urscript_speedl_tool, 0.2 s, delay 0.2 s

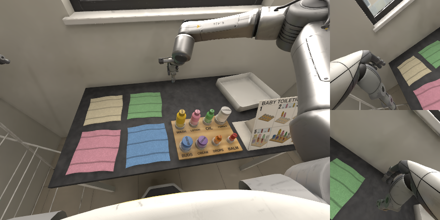R 39 432 575, 0 100 0, -13 0 99, 54, tips 13 16 134, 25 86 135, 7 86 135, -11 43 71. L -511 207 300, 0 100 0, 14 0 -99, 104, tips 9 10 133, 25 -112 135, 7 -113 135, -11 -113 131. Base. Head -8 52. Camera 693, 0 79 61, 100 0 0

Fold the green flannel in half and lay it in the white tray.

speedl(in_tool([0.000, 0.000, 0.000, 0.00, 0.00, 0.00]), a=5) # right
rq_move(124) # right
set_thumb([0.000, 0.000, 0.000]) # right
set_index([0.000, 0.000, 0.000]) # right
set_middle([0.000, 0.000, 0.000]) # right
set_ring([0.000, 0.000, 0.000]) # right
speedl(in_tool([0.000, 0.000, 0.000, 0.00, 0.00, 0.00]), a=5) # left
rq_move(0) # left
set_thumb([0.000, 0.000, 0.000]) # left
set_index([0.000, 0.000, 0.000]) # left
set_middle([0.000, 0.000, 0.000]) # left
set_ring([0.000, 0.000, 0.000]) # left
set_base([0.022, 0.036, 0.00])
set_head([0.00, 0.00])
